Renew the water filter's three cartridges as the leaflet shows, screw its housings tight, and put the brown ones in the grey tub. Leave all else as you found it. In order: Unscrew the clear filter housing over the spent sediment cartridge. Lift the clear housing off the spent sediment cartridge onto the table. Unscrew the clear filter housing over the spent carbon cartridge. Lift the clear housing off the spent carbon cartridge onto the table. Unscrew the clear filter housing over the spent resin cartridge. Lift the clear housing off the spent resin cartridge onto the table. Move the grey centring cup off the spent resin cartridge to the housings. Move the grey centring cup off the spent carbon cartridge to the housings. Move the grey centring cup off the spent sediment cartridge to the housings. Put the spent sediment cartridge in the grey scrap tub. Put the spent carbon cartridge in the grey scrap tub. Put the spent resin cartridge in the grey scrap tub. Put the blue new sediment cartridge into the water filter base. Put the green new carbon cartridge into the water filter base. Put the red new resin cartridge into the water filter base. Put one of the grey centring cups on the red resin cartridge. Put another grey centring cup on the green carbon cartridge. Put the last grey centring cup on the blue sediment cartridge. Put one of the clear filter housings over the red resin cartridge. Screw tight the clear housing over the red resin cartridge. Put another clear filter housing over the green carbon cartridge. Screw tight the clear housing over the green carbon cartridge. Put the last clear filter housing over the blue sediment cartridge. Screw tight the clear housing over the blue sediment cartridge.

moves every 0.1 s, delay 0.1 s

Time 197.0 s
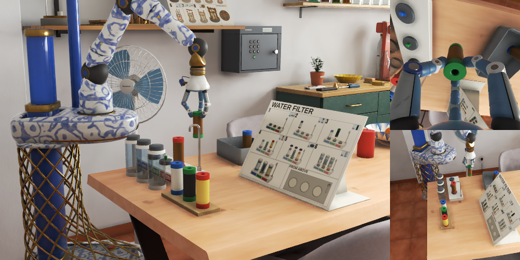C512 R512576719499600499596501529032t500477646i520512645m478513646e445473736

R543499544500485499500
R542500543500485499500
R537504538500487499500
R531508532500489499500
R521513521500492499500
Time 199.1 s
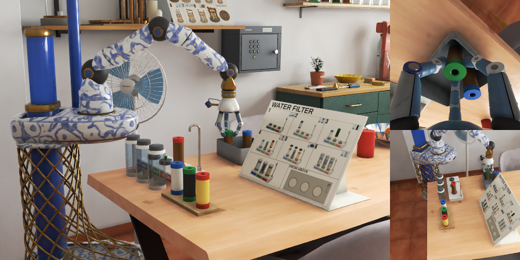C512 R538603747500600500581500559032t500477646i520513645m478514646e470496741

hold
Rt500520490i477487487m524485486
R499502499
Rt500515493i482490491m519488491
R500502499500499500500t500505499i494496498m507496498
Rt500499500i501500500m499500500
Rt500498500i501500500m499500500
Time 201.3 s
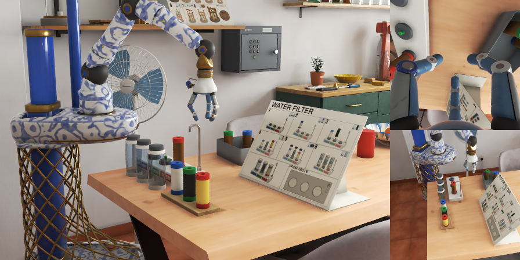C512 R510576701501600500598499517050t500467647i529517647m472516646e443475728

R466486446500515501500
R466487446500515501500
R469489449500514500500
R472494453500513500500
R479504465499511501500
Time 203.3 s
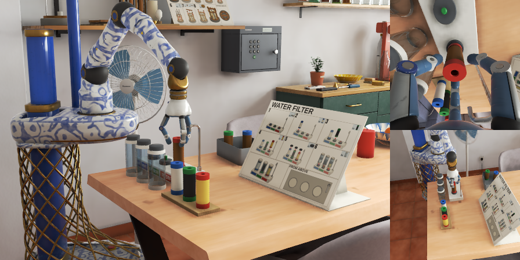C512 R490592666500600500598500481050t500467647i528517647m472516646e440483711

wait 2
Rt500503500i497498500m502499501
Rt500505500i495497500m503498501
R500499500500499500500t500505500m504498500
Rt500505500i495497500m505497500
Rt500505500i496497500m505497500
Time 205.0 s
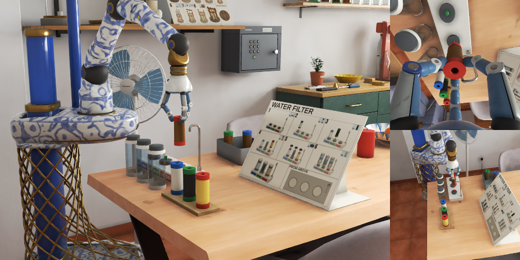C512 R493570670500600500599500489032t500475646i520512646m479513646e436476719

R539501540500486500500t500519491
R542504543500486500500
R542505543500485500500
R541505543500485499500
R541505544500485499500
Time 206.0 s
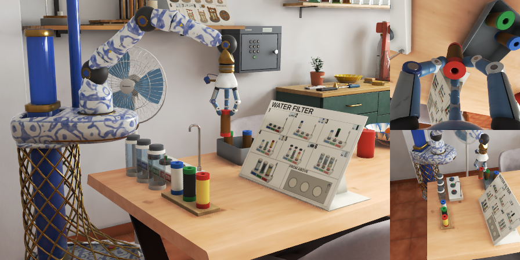C512 R538574716500600500590501544032t500475646i520512646m479512646e463491733

R533513534500488499500
R521517522500491499500
R511518512500494499500
R504511504500497499500
hold
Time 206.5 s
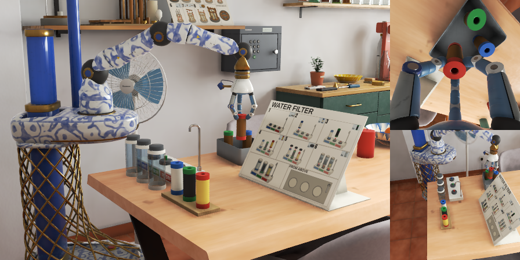C512 R551583730500600500581500559032t500475646i520512646m479512646e472502738

hold
hold
hold
Ri478485487
R500506500
R500518500501500500500
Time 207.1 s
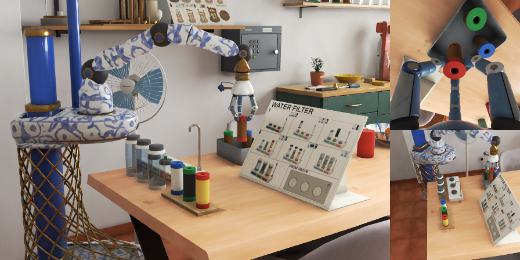C512 R551583730500600500581500559032t500475646i520512646m479512646e472502737

R500528500
R500531499
R500528500
R500521500
R500515500
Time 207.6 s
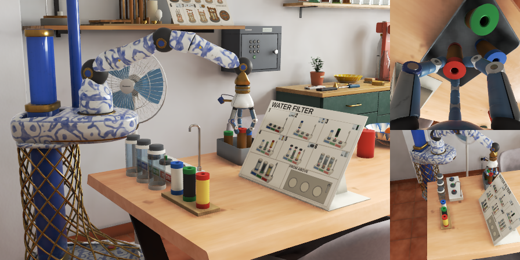C512 R551598730500600501581500559032t500475646i520512646m479512646e475508736

R499512500
R499508500
hold
hold
hold
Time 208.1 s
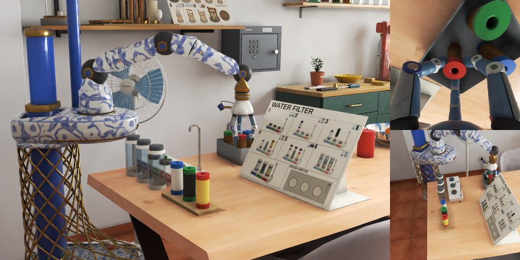C512 R551602730500600500581499559032t500476646i520512646m479513646e475509736

R500502500t500510496i488492495m512492495
R500502500500499501500t500500501i499500500m501500500
Rt500499500i501500500m499500500
R500501500t500499500i501501500m499501500
R500495500t500498499i501501500m499501500
R500488500t500498500i502501500m498501500
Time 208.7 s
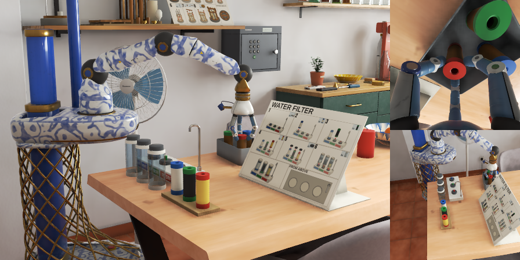C512 R551602730499600500580500560038t500473646i523513646m477514646e475510736

R499480500t500494500i506503500m495503500
R498475500t500495500
R494475501500499500500e491484496
R489478502500498500500t500499500
R481480503500497500500
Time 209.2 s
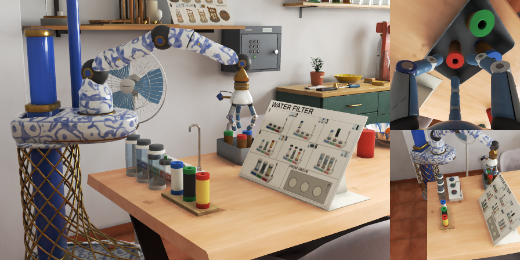C512 R548590730500600500579500561049t500467646i528516646m472517646e471501735

R473481506500497500500
R463482508500497501500
R455483508500497501500
R452483509501496501500
R453484510501496501500
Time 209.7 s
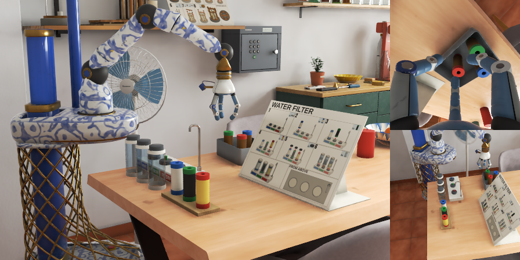C512 R528580734501600500575499566049t500467646i528516646m472517646e454480736

R461491508
R471497505500498501500
R485499503
hold
hold
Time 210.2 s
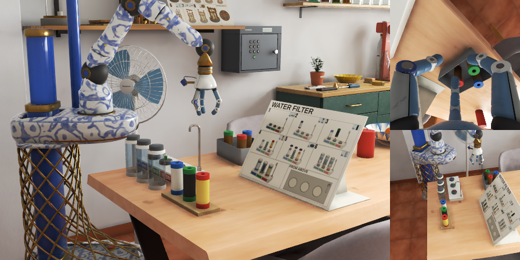C512 R515577737501600500573500568049t500467646i528516646m472517646e445472738

R500500500
hold
B498497500
B495492500
B492486500
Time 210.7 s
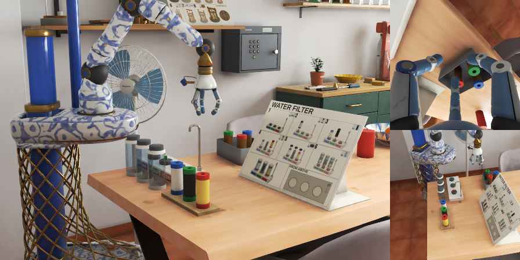C512 R514578736500600500573500568049t500467646i528516646m472517646e444472737

B489480500
B486475500
B484471500
B482467501
B479463501
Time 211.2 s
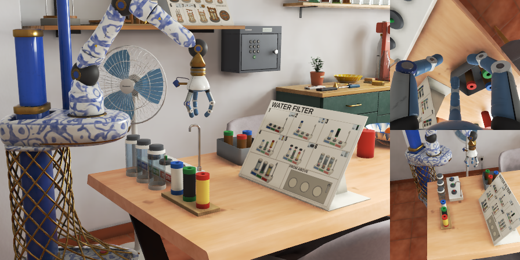C512 R505578722500600500573500569049t500467646i528516646m472517646e436472723

B477460501
B477459501
B476458500
B476457500
B476458501
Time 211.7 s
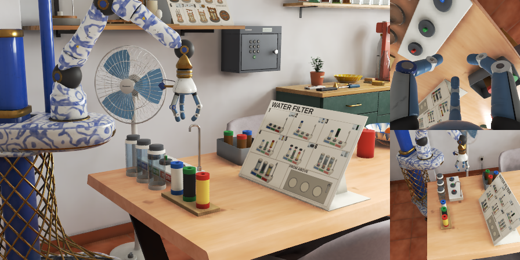C512 R492577699500600500573500569049t500467646i528516646m472517646e422472700

B477460501
B479462500
R500500500 B480465500
B482469501
B485474501
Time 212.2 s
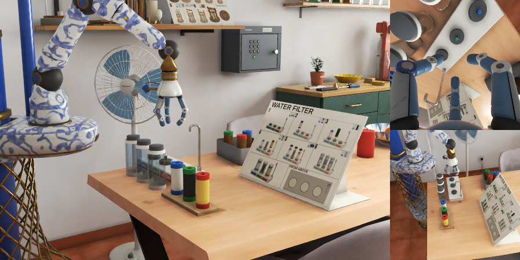C512 R480577680500600500573500569049t500467646i528516646m472517646e410472680

B488479500
B491484500
B494489500
hold
B500494500
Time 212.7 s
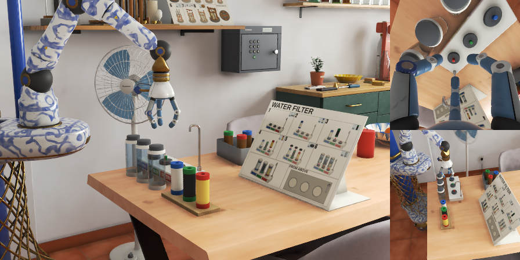C512 R475577672500600500573500569049t500467646i528516646m472517646e406472673

B502486500
B503476499
B504466499
B505458499
B506451499
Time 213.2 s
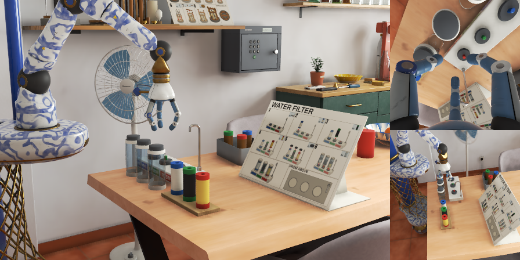C512 R477577657500600500573500569049t500467646i528516646m472517646e407472657

B506447499
B506444498
B507444498
B506447499
B505450499
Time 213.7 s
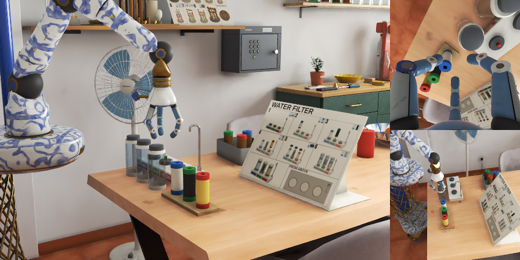C512 R479578626500600500573500568049t500467646i528516646m472517646e409472627

B505456498
B504464499
B503473499
B502484499
hold
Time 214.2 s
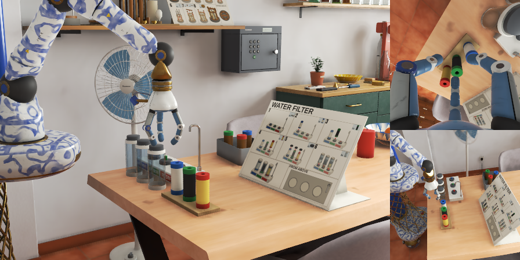C512 R480578607500600500573500568049t500467646i528516646m472517646e411472609

hold
hold
hold
hold
hold
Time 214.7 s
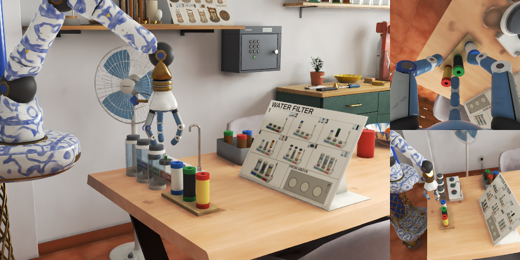C512 R480578607500600500573500568049t500467646i528516646m472517646e411472609

R507507507
R514515514
R517520518
R516521517500501500500
R513519514
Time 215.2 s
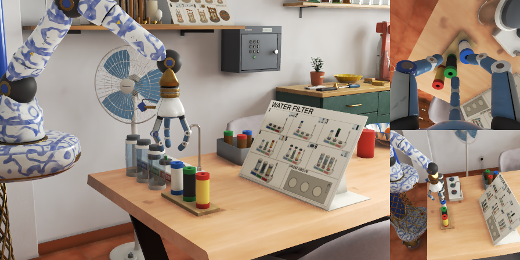C512 R487585614499600500574501567049t500467646i528516646m472517646e419478611

R510516510
R505509506
hold
hold
hold
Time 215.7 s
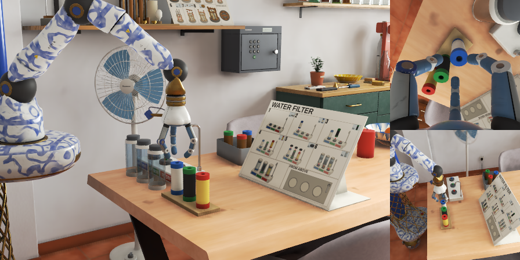C512 R490590617500600500574500567049t500467646i528516646m472517646e423481612

hold
hold
hold
R500499499
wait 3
R501509505
R501518509
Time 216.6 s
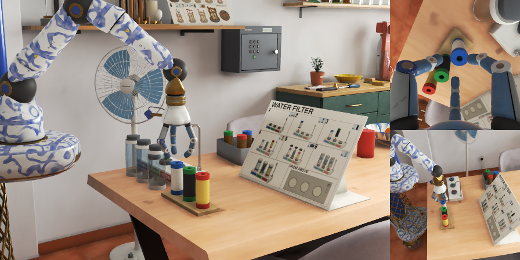C512 R490590617500600500574500567049t500467646i528516646m472517646e423482612

R501521507
R500521502
R499518500
R500512500
R500506500
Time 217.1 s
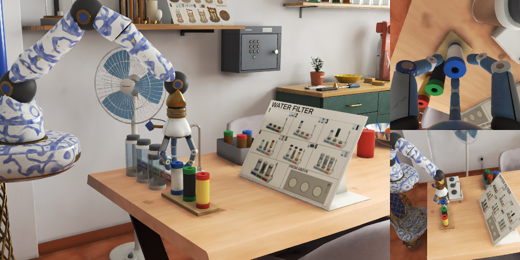C512 R490601620500600500574500567049t500467646i528516646m472517646e428486612

hold
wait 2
Rt500505500i496498500m504497500
Rt500509500m508495500
R500500500500499500500t500504500m505497500
Rt500504500i496498500m503498500
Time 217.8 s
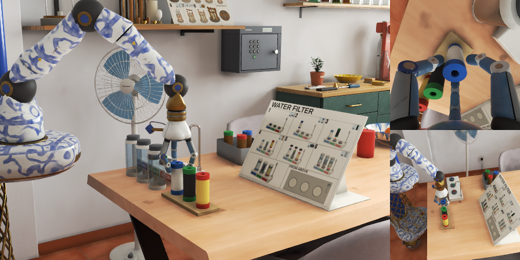C512 R490602620500600500574500567040t500473646i525515646m476514646e428486612

Rt500499500i496498500m499500500
R500498500500499500500
R500492500t500506498i494496497m507496497
R499484501t500518493i480488490m522488490
R498475503500498500500t500523490i474485485m528484485
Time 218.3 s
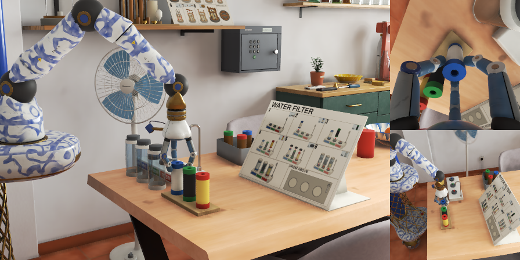C512 R490599620500600500573500569035t500474646i521512646m477513646e427485612

R498466507500496500500t500521491i476486486m525485486
R495458516500493500500t500520490
R492452526500490500500t500521490i475486485m526484485
R490451532500489501500t500522489i474485484m527484484
R489453535500489501500
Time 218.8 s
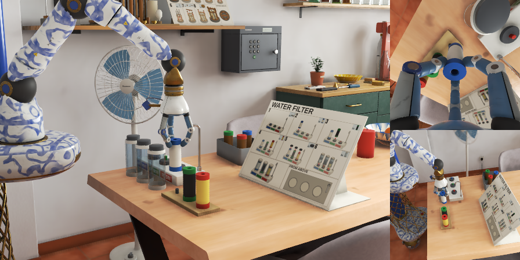C512 R487578628501600500564500577032t500476646i521512645m479513646e416473617

R488460538500489501500t500521490i475486485m526484484
R487470541501490501500
R486487548501490501500t500520490m525484485
R484501553500489501500
R483510556500489500500t500520491i476487486
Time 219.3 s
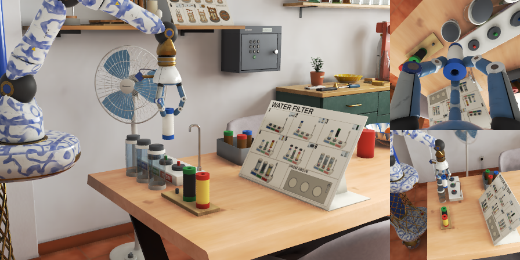C512 R480563652500600500547500588032t500476646i521512645m479513646e410468626

R483515556500489500500
R483516556501488500500
R483515556501488500500
R483515555501489500500e514511520
R483517554501490500500e515513521
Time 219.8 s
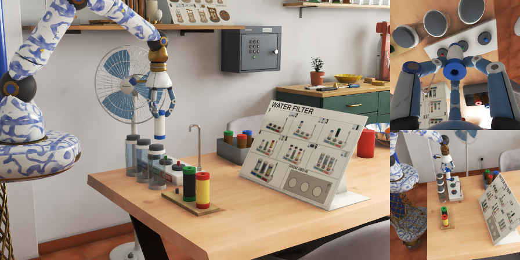C512 R470571683500600500526500597032t500476646i521512645m479512646e416472638

R486520548500490500500
R488522539500491500500
R493522524501494500500m525485486
R497520510501496500500
R499512502
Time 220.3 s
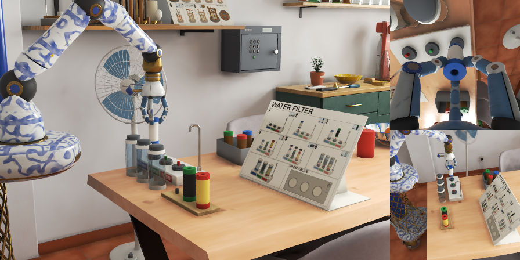C512 R464583703499600499511501599032t500476646i520512645m479513646e423480648

R499504500
hold
hold
R499503499501500499500
R497508498
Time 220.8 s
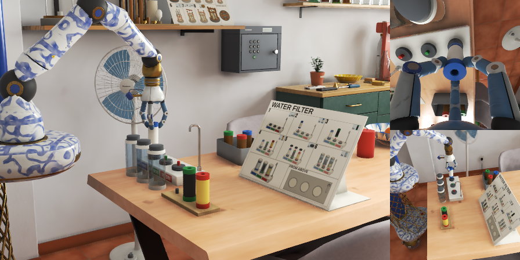C512 R464585704500600500510500600032t500476646i520512645m479513646e423480648

R498509498t500519491i477487487
R499509500
R500511500
R500514500
R501514500t500521490i475485485m527484484
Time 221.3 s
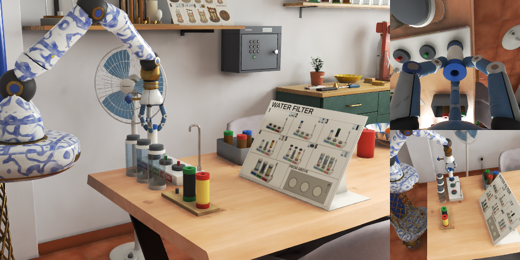C512 R463588703501600501510499600032t500476645i521512645m479512645e423480648

Rt500524488i471484482m529483481
Rt500526486i469483480m531482479
Rt500527486i468482479m532481479
R501508499t500528485i467482478m532481478
R501503499i467481477m533480477
R501496500
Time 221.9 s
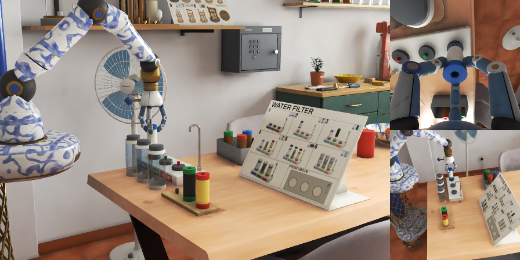C512 R463589703501600501510499600032t500476645i521512644m480512644e423481648

R500490500
R500486500
R500490500i468481478
hold
Rm533481477
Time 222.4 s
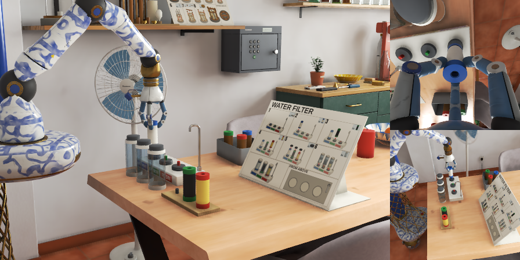C512 R463585703500600501510499600032t500476645i521512645m480512645e422479647

hold
R500501500t500527486i468482479m532481478
R500506500
R500512501499500500500
R500513501
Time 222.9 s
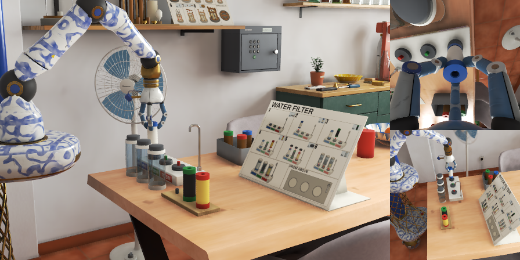C512 R463588703500600500510500600032t500476645i521512645m480512645e423480648

R500511500
R500511499
R500515500
R500515500
Rt500528485i467481478m532481478
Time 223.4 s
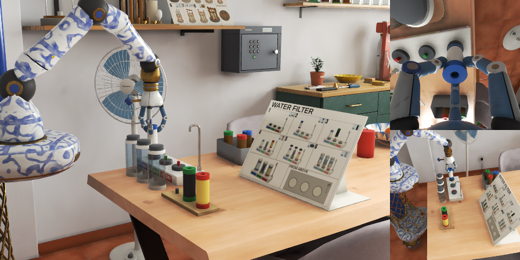C512 R463590703501600500510500600031t500476645i521511644m480512644e424481649

R501514500t500529484i466481476m533480477
Rt500530483i465481475m534480476
R501512500t500531483i464481475
R501505500m534480476
R501497500
R501490500m535480475
